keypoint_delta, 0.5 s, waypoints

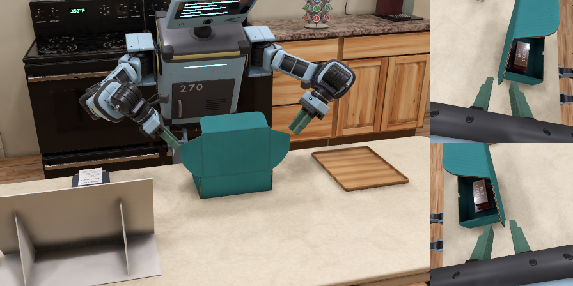R -142 606 1380, 63 77 11, 18 -1 -98, 30. L 245 599 1455, -62 77 -14, -21 0 98, 30. Base. Camera 1559, -1 40 91, 100 3 0

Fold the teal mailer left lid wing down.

R525533509502500496501498496 L467539503501500494502498494 B500500500
